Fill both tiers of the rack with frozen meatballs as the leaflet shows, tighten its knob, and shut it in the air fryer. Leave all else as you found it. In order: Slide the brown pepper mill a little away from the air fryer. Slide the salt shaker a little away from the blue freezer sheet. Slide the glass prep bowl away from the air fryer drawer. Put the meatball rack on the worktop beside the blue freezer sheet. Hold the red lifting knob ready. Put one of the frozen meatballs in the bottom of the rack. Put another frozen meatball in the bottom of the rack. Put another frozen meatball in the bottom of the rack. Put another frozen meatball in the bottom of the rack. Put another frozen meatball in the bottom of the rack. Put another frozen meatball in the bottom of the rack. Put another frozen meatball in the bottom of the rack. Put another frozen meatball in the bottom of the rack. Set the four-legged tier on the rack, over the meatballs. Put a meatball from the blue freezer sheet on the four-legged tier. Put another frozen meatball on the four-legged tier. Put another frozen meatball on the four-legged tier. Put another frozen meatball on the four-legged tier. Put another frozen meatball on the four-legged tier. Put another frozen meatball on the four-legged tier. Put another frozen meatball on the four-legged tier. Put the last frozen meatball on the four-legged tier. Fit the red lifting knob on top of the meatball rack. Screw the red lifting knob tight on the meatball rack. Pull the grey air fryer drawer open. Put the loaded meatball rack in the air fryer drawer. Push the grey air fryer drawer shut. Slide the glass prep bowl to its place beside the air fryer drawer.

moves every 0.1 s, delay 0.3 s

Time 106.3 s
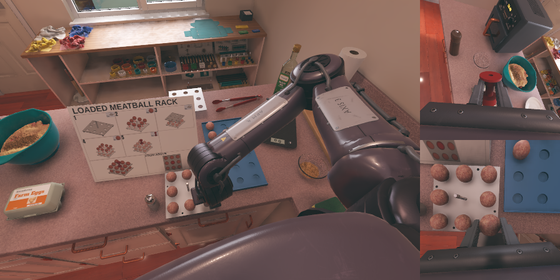C553 R501657306492595529596499530038e558562330 L343590277437568539515462591021e383555177 E477553

hold
hold
hold
R501507499
R501514499
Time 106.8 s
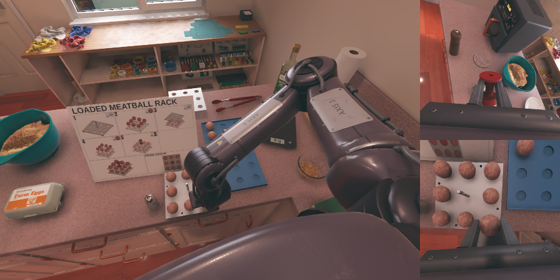C553 R500658305491595529595500530038e556562330 L342590277437567539515462591021e382555177 E477553

R501518499
R501519499
R501518498
R501515499500500500514
R501509499
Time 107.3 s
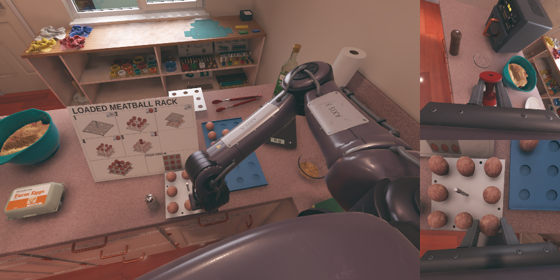C553 R499663305492595529595499530038e556565329 L343590277437568539515462591021e382555178 E477553

hold
hold
hold
R502500500
R502498500
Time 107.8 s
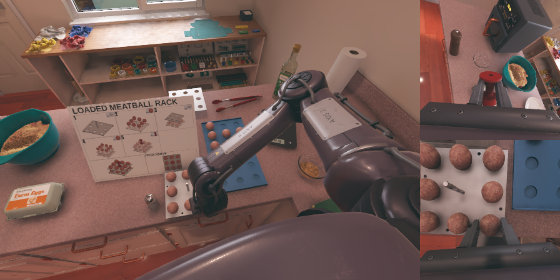C553 R499670304492596529595499530047e556569328 L343590277437568539515462591021e382555177 E477553

R501486499
R502473500500500501503
R511468506499502501500e515476502
R521468514499504500511e528474500
R531478522499506500500
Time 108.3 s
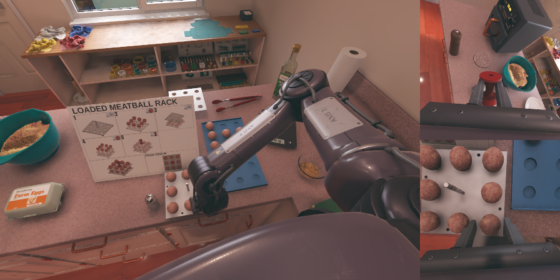C553 R499667304492595529595499530052e556568329 L343590277437568539515462591021e382555177 E477553

R539489527498507500507
R543494529498507500500
R543494530498508500508
R541494529498508500500
R540495529499508500509
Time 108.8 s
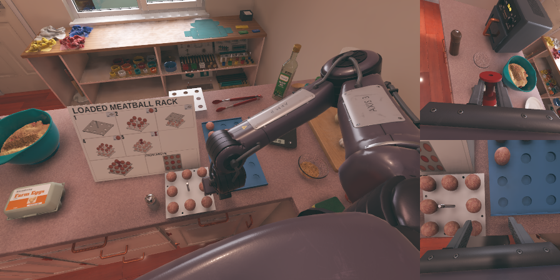C553 R512654314493596527598501522070e577557327 L343590277437568539515462591021e383555178 E477553

R541496529499508500500
R542496529498508500511
R542497530498508500500
R542499530498507500507
R542499530499508500500
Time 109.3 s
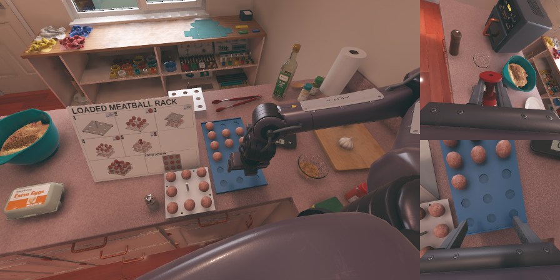C553 R534651330497597524600501507087e604554310 L342590277437568539515462591021e382555177 E477553

R542499529499508500504
R541500529498508500500
R541500529498508500500
R541500529499508500500
R541499529499508500500
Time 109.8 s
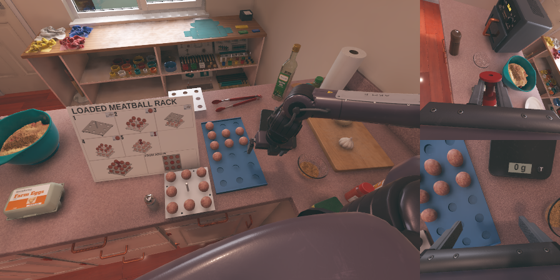C553 R556651347500598521600502492109e615554297 L342590277437567539515462591021e382555178 E477553

R541499529499508500500
R541499529499508500500e494496510 Le498499502
R541499529498508500500
R540498530499507500500
R541500527498507500500
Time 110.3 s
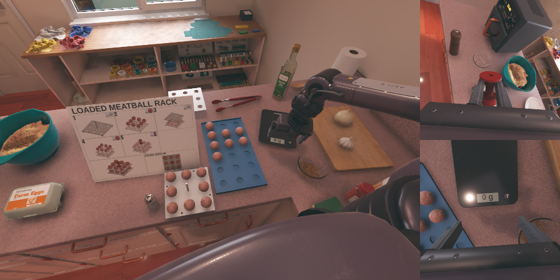C553 R579651364503598517597502477109e616554295 L342590277437567539515462591021e382555177 E477553

R540499528498508500500
R540499529499508499500
R539499528499508499500
R534499523499507500500
R527499518499505500500
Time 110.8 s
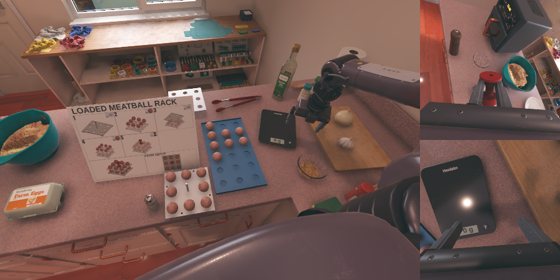C553 R601651380504599513593501463109e609553304 L342590277437567539515462591021e382555177 E477553

R516499509500503499500
hold
hold
hold
hold
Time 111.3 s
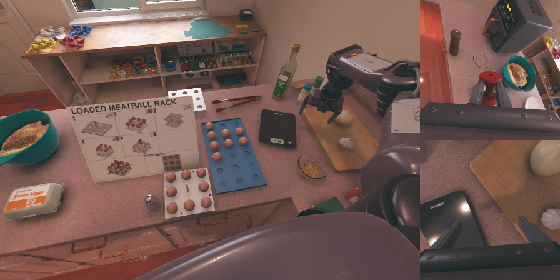C553 R617651392505599510588500453109e595557316 L342590277437568539515462591021e382555177 E477553

hold
R499499500
R499499499
hold
hold
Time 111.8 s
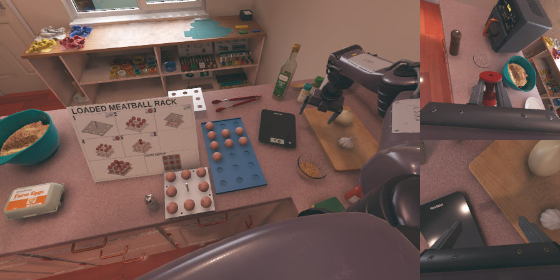C553 R617651392506599510588500453109e596557316 L342590277437567539515462591021e382555177 E477553

hold
hold
B500500504
B502500512
B504500524
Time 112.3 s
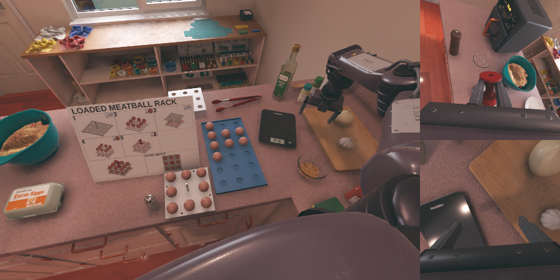C553 R617651392506599510588500453109e596557316 L342590277437567539515462591021e382555177 E477553

B505500535
B506500546
R498498498 B508500556
B509500564
B510500569
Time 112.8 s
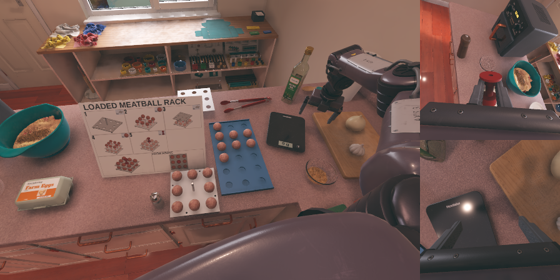C553 R617651392506599510588500453109e595557316 L342590277437567539515462591021e381555177 E477553

B510500573
B510500575
B510500574
B511500572
B510500568
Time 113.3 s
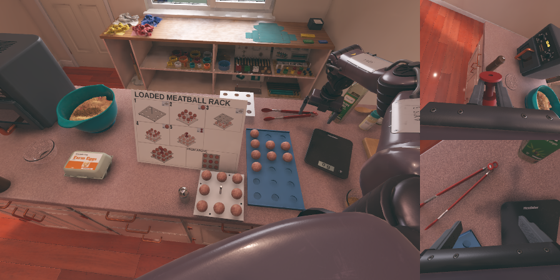C553 R617651392506599510588500453109e596557316 L342590277437567539515462591021e382555177 E477553

B508500561
B507500552
B506500543
B505500532
B503500520
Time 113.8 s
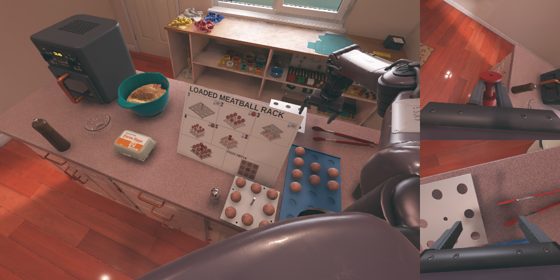C553 R617651392506599510588500453109e596557316 L342590277437568539515462591021e382555177 E477553

hold
hold
hold
hold
hold
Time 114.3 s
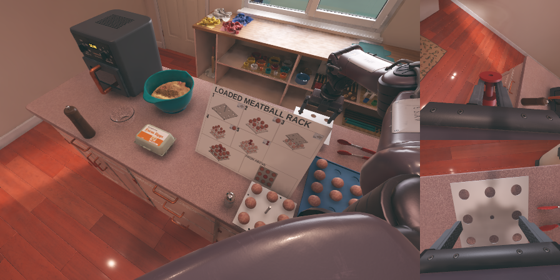C553 R617651392506599510588499453109e596557316 L342590277437567539515462591021e382555177 E477553

hold
R499508497499500501500
R499518496498500501500
R500520497498500501500
R500518498499500501500
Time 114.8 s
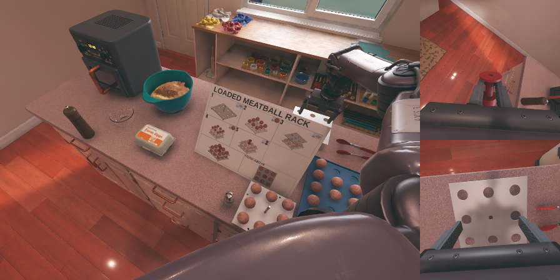C553 R617651392506599510588500453109e596557316 L342590277437567539515462591021e382555177 E477553

R500516498
R500513498
R500506498500500500500
hold
hold
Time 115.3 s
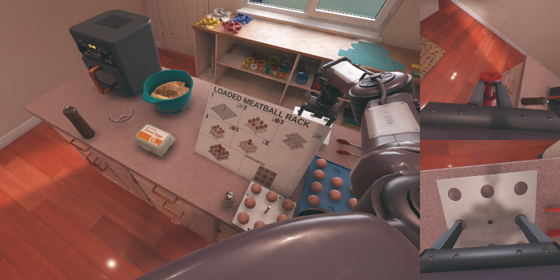C553 R617661392504600507588500453109e588565320 L342590277437568539515462591021e382555177 E477553

R499499498500500500470
hold
hold
hold
hold
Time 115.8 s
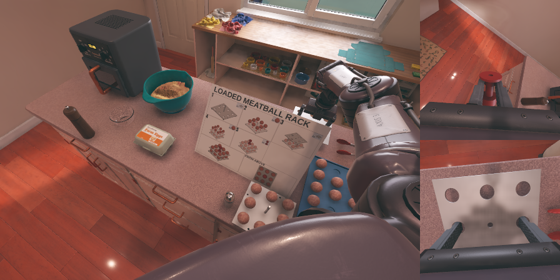C553 R617663392504600507588500453109e586568321 L342590277437567539515462591021e382555177 E477553

hold
R500497498
R500487498
R499475497
R496466490
R493461484
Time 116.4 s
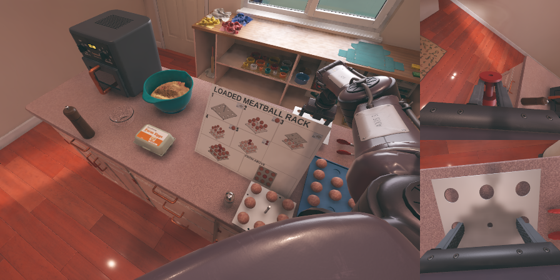C553 R617663392504600507588500453096e586568321 L342590277437567539515462591021e382555177 E477553

R491464482
R491472484
R494484490
hold
hold
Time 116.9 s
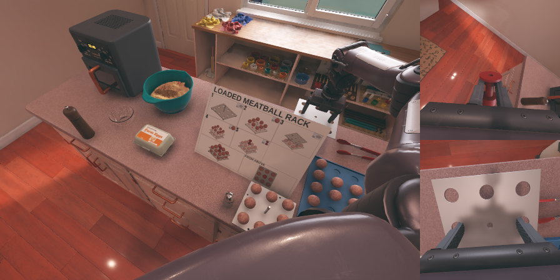C553 R615647387504600507588500453096e601554312 L342590277437567539515462591021e382555177 E477553

hold
hold
hold
R501497497
R501497496
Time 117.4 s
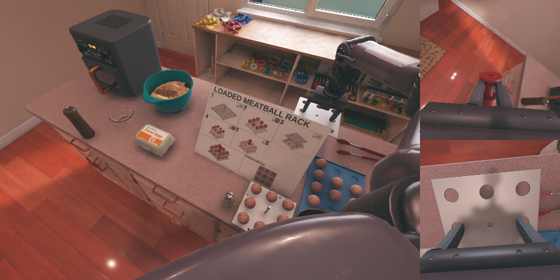C553 R614643385504600507588500453096e604553309 L342590277437568539515462591021e382555177 E477553

hold
hold
hold
B499500497
B497500487
